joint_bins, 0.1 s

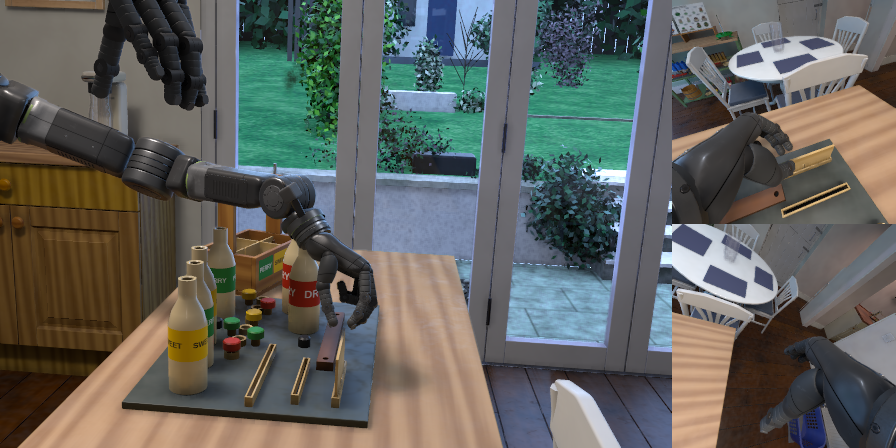R joints 115 38 -81 70 -109 94 -132, 595 -289 460, 0 0 -100, 94 -34 0, 96, tips 15 -12 123, 21 106 124, 4 106 125, -13 107 122, -28 104 102. L joints 67 19 -60 50 60 -45 40, 710 115 109, 6 -47 -88, -99 -12 0, 14, tips 14 -32 124, 23 -61 125, 6 -61 125, -10 -41 66, -21 -39 60. Torso joints 324. Base. Camera 898 -899 494, -19 96 -23, 98 21 4

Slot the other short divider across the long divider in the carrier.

128 128 128 128 128 128 128 255 128 128 128 128 128 128 128 128 128 128 128 128 128 128 128 128 128 128 129 128 128 128 37 128 128 128 128 128 128 128 128 128 128 128 128 128 128 128 128 128 128 128
